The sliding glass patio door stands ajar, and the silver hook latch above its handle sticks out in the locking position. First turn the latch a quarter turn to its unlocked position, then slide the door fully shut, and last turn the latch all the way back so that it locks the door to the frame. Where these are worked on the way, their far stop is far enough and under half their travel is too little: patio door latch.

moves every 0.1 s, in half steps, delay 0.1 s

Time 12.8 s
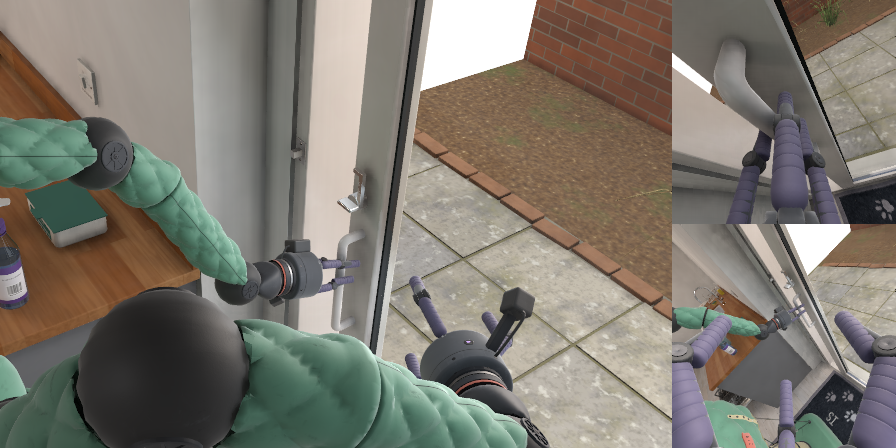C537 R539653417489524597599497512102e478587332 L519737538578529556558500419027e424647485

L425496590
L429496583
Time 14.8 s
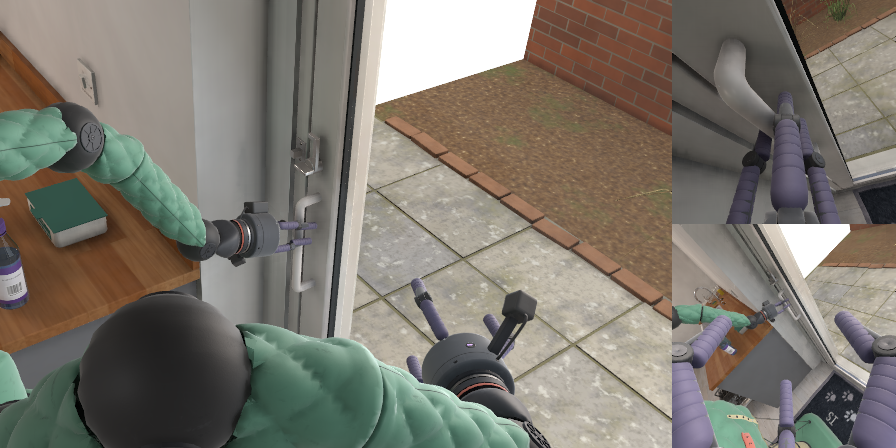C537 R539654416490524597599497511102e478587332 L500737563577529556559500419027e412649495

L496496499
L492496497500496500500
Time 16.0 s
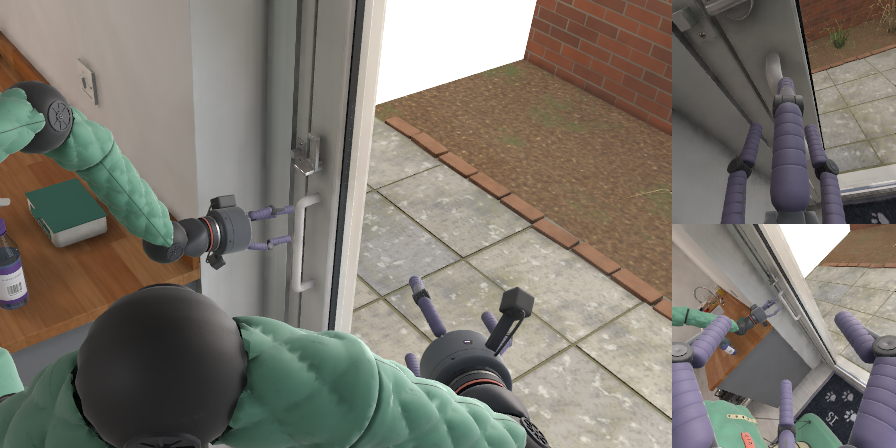C537 R539654417490524597599497512102e479588332 L488724556579518558561480423056e404639491

L494416506485494460500
L495420507486494461497
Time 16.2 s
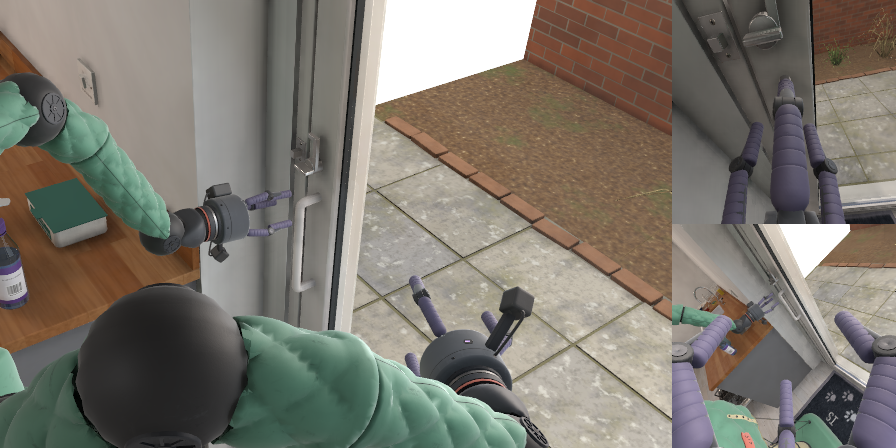C537 R539654417490524597599497512102e479588332 L487717557580512559559469426053e402636491

L504428512487496465500e499486491
L516440521489498472497e506496494
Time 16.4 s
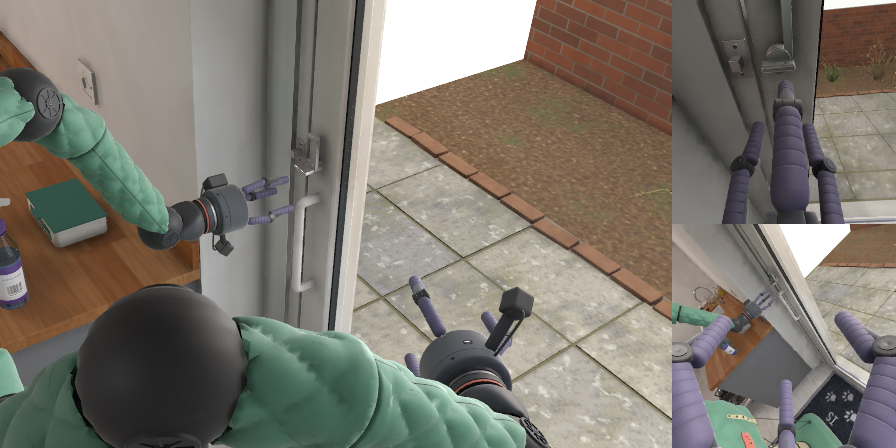C537 R539654417490524597599497512102e479588332 L487710558580505560556459428050e402634490

L531460531494498483500e518506502
L541478534
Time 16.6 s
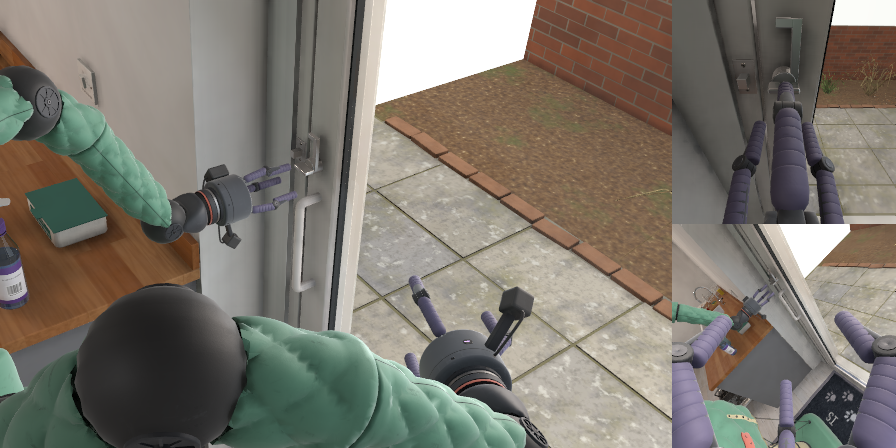C537 R539654417490524597599497511102e479587332 L489705560580501560553452430047e402633489

L540488531
L530494524
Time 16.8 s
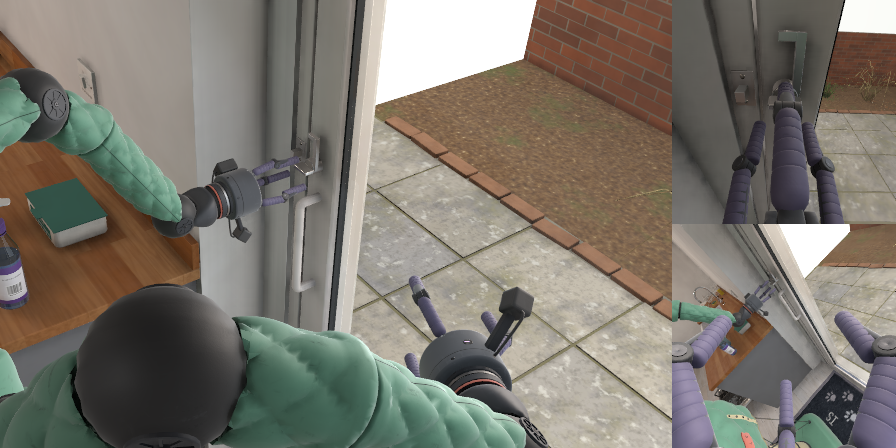C537 R539654417490524597599497511102e479587332 L493704563580500561552450431047e404634490

L517496512
hold
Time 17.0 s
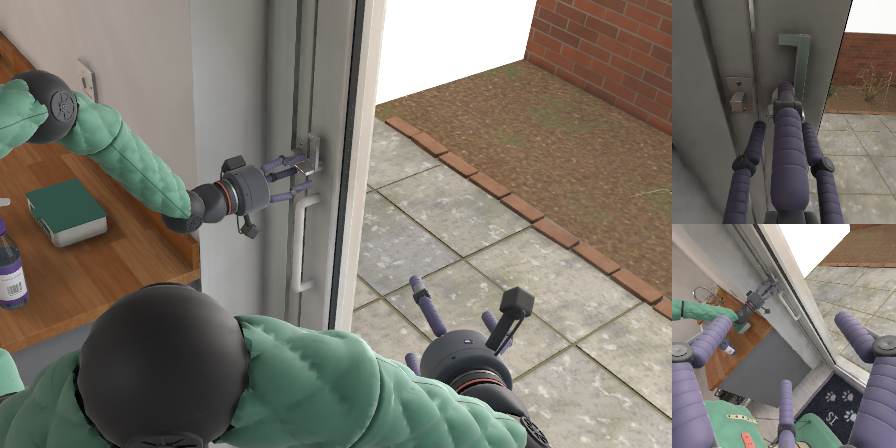C537 R539654417490524597599497511102e479587332 L496703565580500561553450431047e406635491

hold
L498496499500500500460
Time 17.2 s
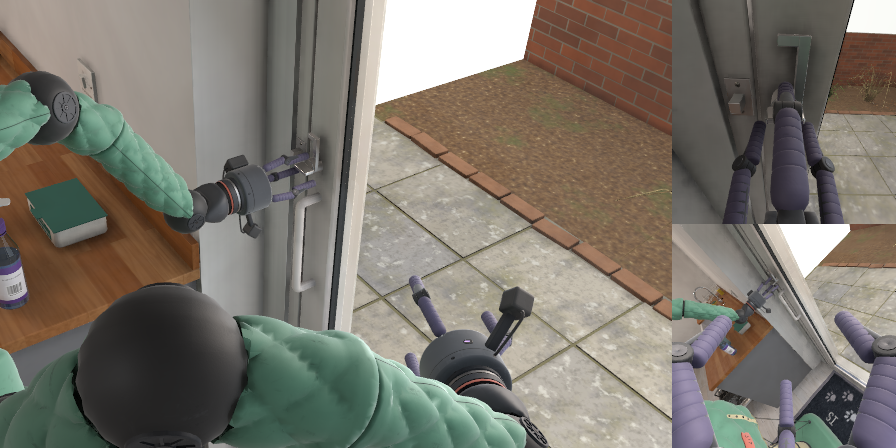C537 R539654417490524597599497511102e479587332 L497703565580500561553450431047e407636491

L498496499500500500460
L498496499500500500460
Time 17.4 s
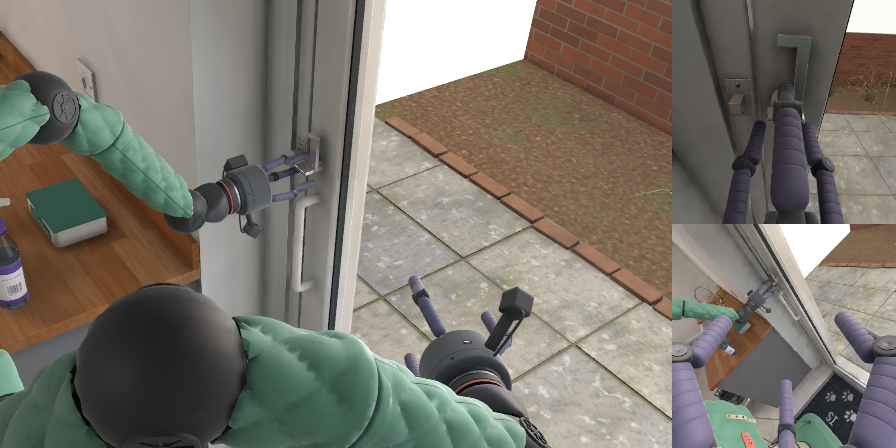C537 R539654417490524597599497511102e479587332 L497703566580500561553450431047e407636491

hold
L497496497500500500460
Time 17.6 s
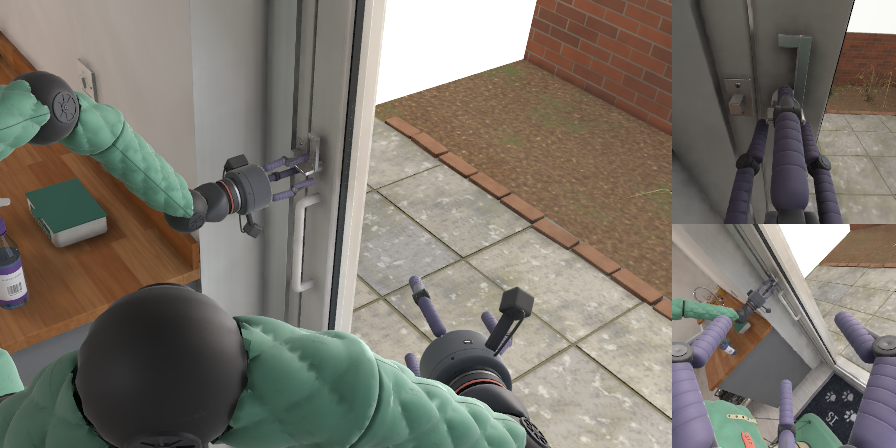C537 R539654417490524597599497511102e479587332 L497703566580500561553450431032e407636491

hold
hold
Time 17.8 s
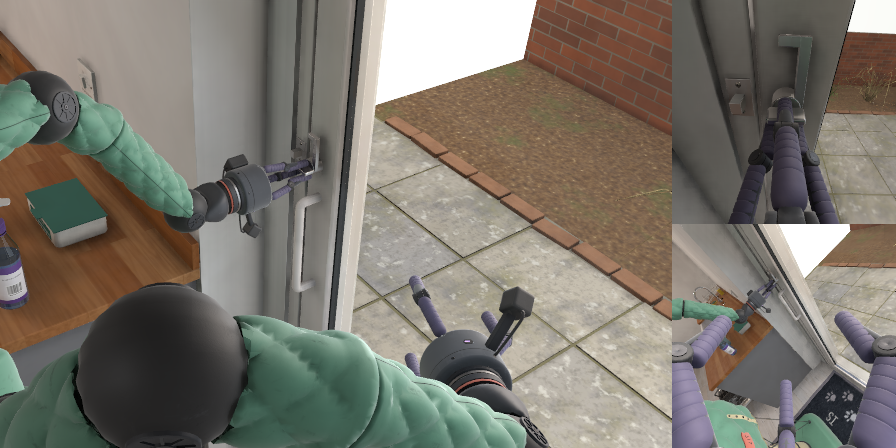C537 R539654417490524597599497511102e479587332 L497703566580500561553450431015e407635491

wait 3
L499496497486500486500
L499496496467500473500
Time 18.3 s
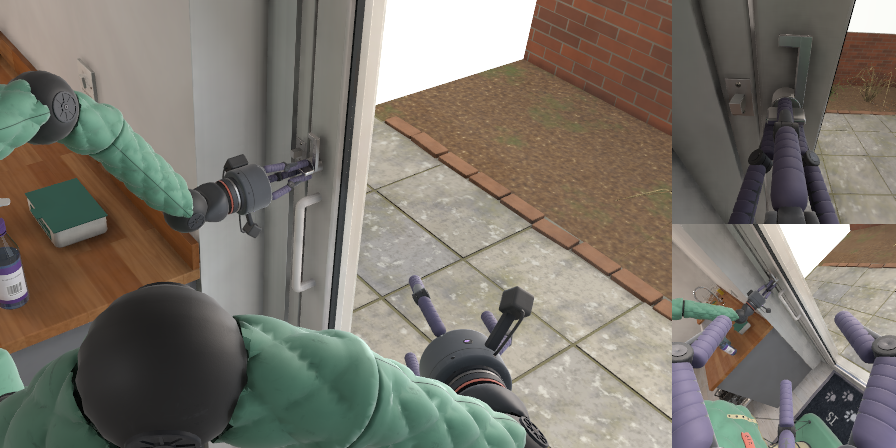C537 R539654417490524597599497511102e479587332 L497703566580500561553450431015e407635491

L499496496444500454500
L499494496426500441500
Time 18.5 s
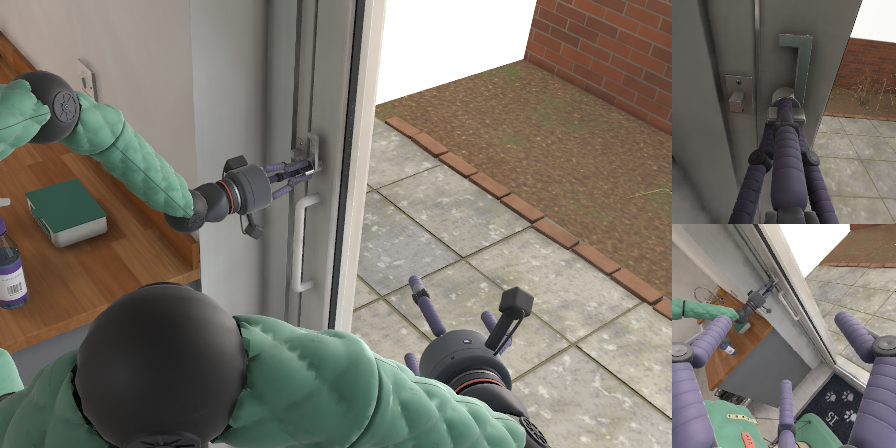C537 R539654417490524597599497511102e479587332 L497703566580500560549441436015e407635491

L499494496413500430500
L499492496404500425500
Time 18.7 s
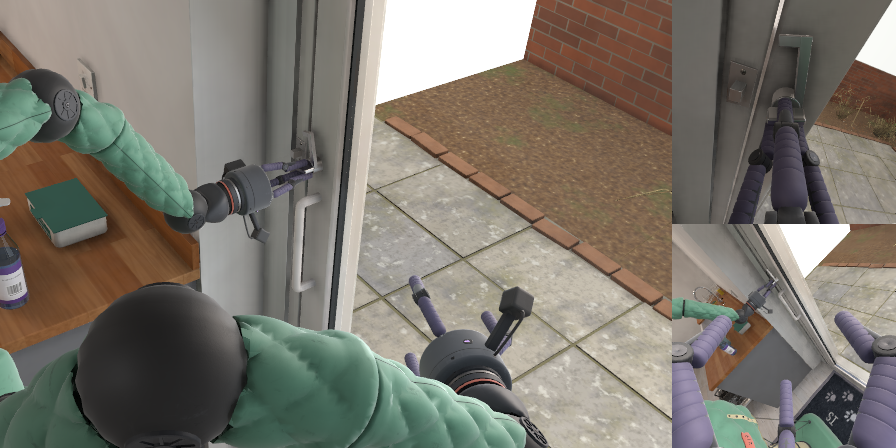C537 R539654417490524597599497511102e479587332 L497704565580500560537421451015e407635492

L499492496403500422500
L499490497404500425500
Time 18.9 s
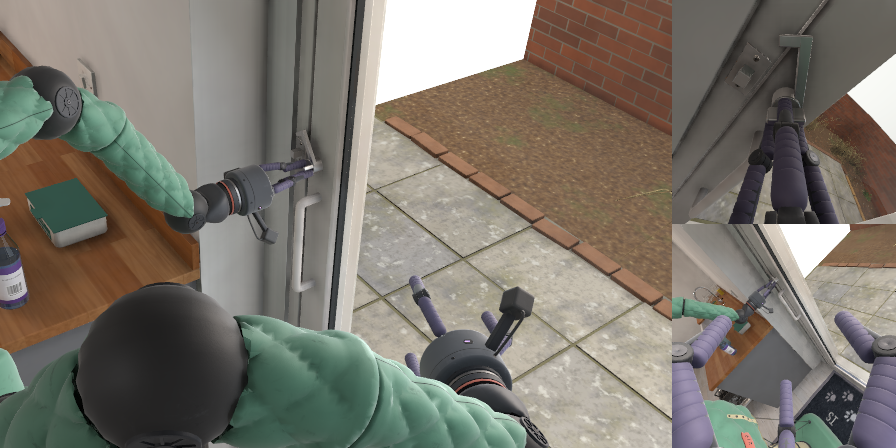C537 R539654417490524597599497511102e479587332 L497703565580500560518404477015e407634493

L499490497418500434500
L496490499433500446500
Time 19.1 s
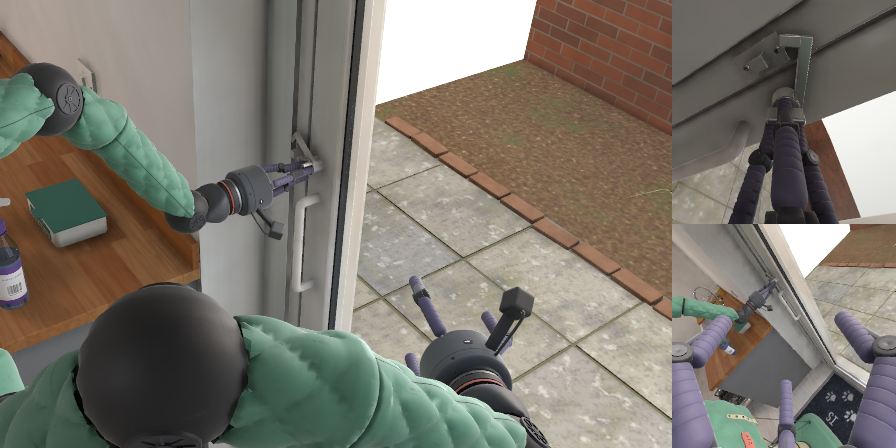C537 R539654417490524597599497511102e479587332 L497703565580500560495400507015e407633494

L496492499454500462500
L496492499472500477531
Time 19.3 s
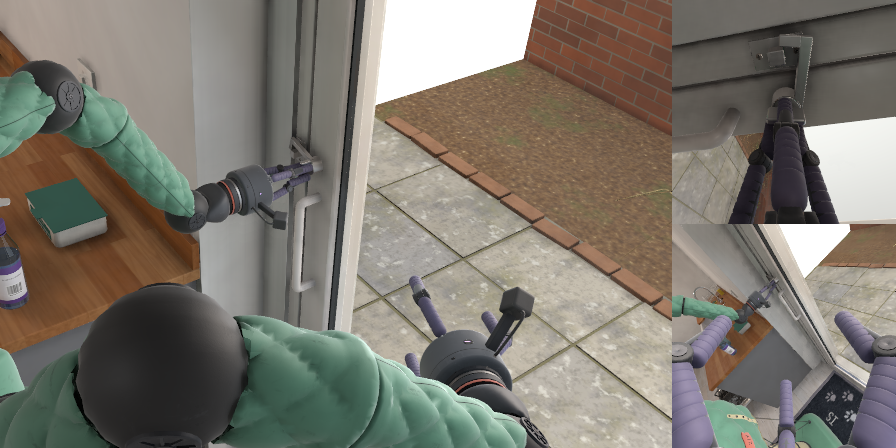C537 R539654417490524597599497511102e479587332 L497703565580500560478407530015e408633494

L496492499487498489500
hold
